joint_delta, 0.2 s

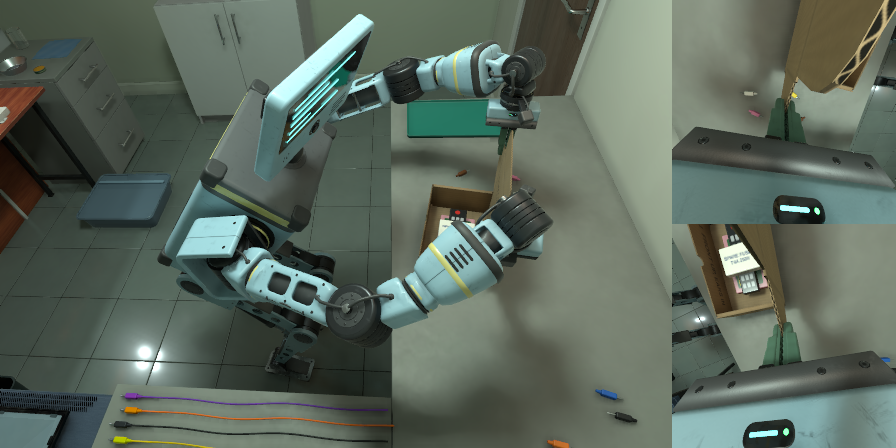R joints 139 27 -73 62 -75 101 -46, 639 -169 194, 2 35 -93, 100 -6 0, 1. L joints 146 14 -83 42 -78 107 -61, 662 154 201, -1 -14 -99, -100 7 0, 2. Torso joints 246. Base. Camera 478 -726 927, -19 62 -76, 98 19 -9

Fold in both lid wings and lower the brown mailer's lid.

R500513498532494487546499 L500511501524502495545498 B500500500
